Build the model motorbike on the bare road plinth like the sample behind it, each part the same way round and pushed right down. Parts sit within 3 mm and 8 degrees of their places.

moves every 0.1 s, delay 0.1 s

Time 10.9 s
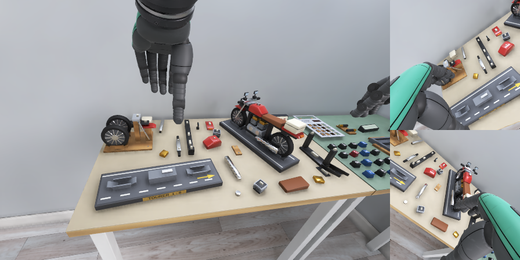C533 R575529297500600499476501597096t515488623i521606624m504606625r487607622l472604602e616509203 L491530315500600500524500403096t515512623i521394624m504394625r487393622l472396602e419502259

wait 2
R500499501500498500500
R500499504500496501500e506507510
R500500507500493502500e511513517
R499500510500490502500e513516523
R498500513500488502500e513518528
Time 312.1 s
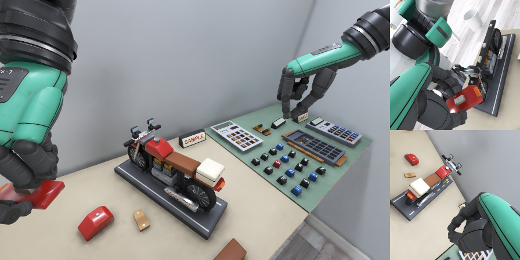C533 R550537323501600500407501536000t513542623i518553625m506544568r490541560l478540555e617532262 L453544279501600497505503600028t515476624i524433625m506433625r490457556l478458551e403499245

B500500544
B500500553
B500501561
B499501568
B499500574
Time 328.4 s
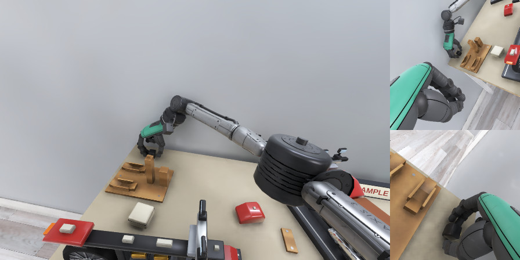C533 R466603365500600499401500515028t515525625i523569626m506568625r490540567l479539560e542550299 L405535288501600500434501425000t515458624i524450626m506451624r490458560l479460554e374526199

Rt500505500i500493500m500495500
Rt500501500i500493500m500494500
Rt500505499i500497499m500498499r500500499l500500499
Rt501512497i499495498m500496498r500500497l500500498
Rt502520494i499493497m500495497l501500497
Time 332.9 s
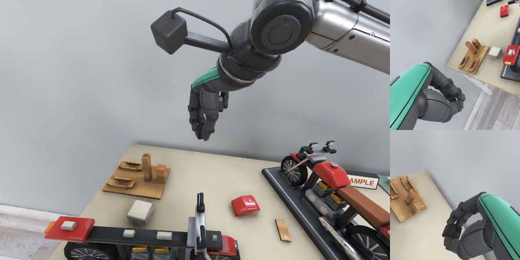C533 R505545318500600501466499594018t515529625i524563626m506563625r490542556l478542551e596519286 L405536288501600500434501425000t515458624i524450626m506451624r490458560l479460554e375526199

B477539451
B475543447
B475544445
B475543446
B477541449
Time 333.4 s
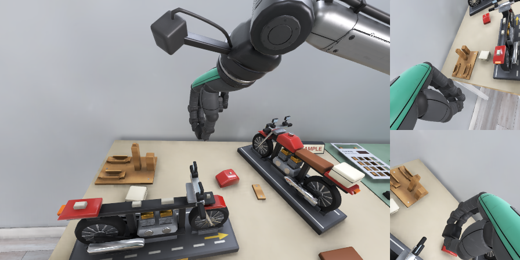C533 R505545318500600501466499594018t515529625i524563626m506563625r490542556l478542551e596519283 L405536288501600500434501425000t515458624i524450626m506451624r490458560l479460554e374526200

B479537453
B482530460
B486523470
B490515481
B495507491
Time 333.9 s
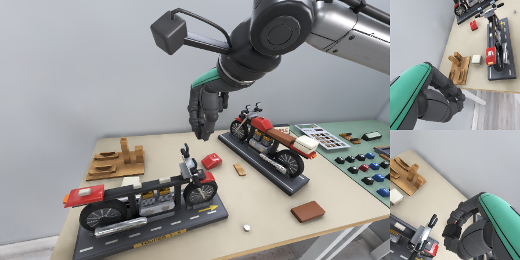C533 R505545318500600501466499594018t515529625i524563626m506563625r490542556l478542551e597519284 L405536288501600500434501425000t515458624i524450626m506451624r490458560l479460554e374526200

hold
hold
Rt503519494i498489496r500501500
hold
hold
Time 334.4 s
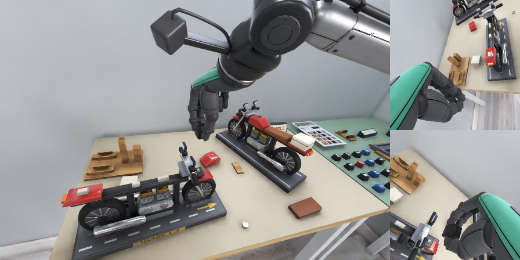C533 R505545318500600501466499594018t515529625i523562626m506563625r490543556l478542551e596518283 L405536288501600500434501425000t515458624i524450626m506451624r490458560l479460554e374526199

hold
hold
R501508501
R501516501
R502518501
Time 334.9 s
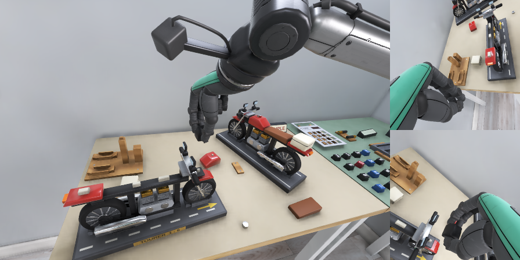C533 R505549318500600501466499594018t516529625i523563626m506563625r490543556l478542551e597520283 L405536288501600500434501425000t515458624i524450626m506451624r490458560l479460554e374526199

R502516501
R501510501
hold
hold
hold
R500508499
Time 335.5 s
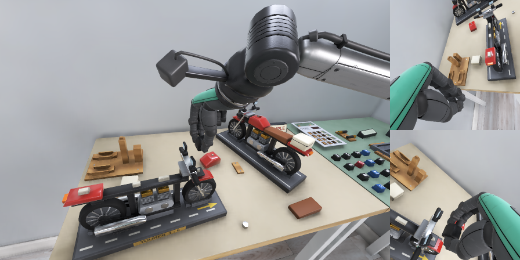C533 R506553318500600501466499594018t516529625i523563626m506563625r490543556l478542551e598522283 L405536288501600500434501425000t515458624i524450626m506451624r490458560l479460554e374526199

R499517499
R499523499
R500524500
R500521500t501519494i499489497
R500516500e503503499
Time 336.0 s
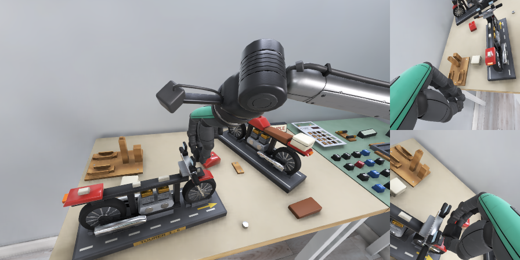C533 R505564318500600501466499594018t515529625i523563626m506563625r490543556l478542551e599526283 L405536288501600500434501425000t515458624i524450626m506451624r490458560l479460554e374526199

R500509499
hold
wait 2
R500500500
R501501500500499500500
R501503500
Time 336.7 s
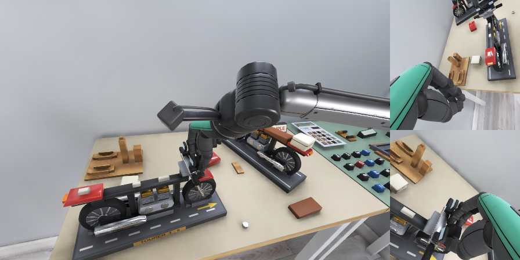C533 R505567318500600501466499594018t515529625i524562626m506563625r490543556l478542551e599527283 L405536288501600500434501425000t515458624i524450626m506451624r490458560l479460554e374526199

R501503500
R500503500
R500503500
R500503500
R500503500
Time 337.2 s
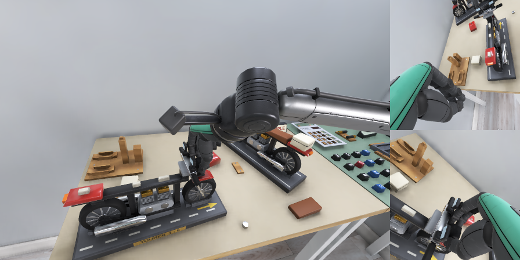C533 R505569318500600501465499594018t515529625i524562626m506563625r490543556l478542551e599527283 L405536288501600500434501425000t515458624i524450626m506451624r490458560l479460554e374526199

R500503500
hold
hold
hold
R500501500t504528489i497484494m500488495
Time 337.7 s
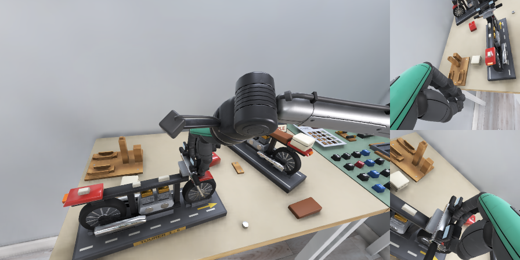C533 R505570318500600501465499594018t515529625i524562626m506563625r490543556l478542551e599528283 L405536288501600500434501425000t515458624i524450626m506451624r490458560l479460554e374526199

R500504500t505536484i496480492m499483493
R500506499t505537483m499483492
R501508499
R501509500i499479491
R501509500
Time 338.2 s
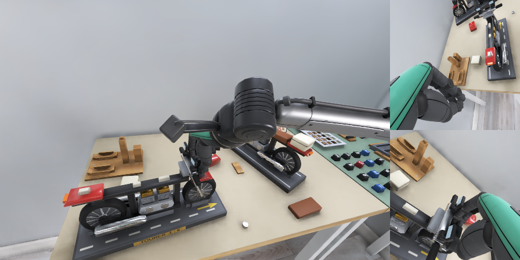C533 R505572319499600501465499594017t515530624i523562626m507563625r490543556l478542551e600529283 L405536289501600500434501425000t515458624i524450626m506451624r490458560l479460554e374526200

R500509500
R500511499
R500512499
R500513499i495481493m498483492
hold
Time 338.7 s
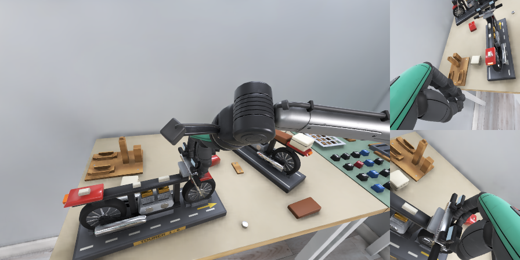C533 R505572319499600502466498594017t515530624i525561625m507562624r490543556l478542551e600529284 L405536289501600500434501425000t515458624i524450626m506451624r490458560l479460554e373526200

R500513499
R501513500
hold
hold
R501507500499500499500t504533486i498483494m500486494
R501502500500500500500t503524492i499488496m500490496
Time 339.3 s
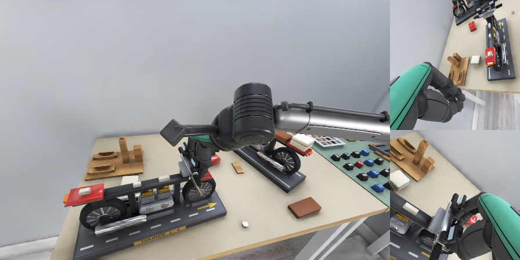C533 R505572319499600502465498594017t515529624i523562625m506562624r490543556l478542551e600529283 L405536289501600500434501425000t515458624i524450626m506451624r490458560l479460554e374526200

R500502500t501508498i499496499m500496499
R500502500t500499500i499500500m499500500
Ri499501500m500501500
Rt500499500i500502500m500502500
Rt500499500i500502500m500502500
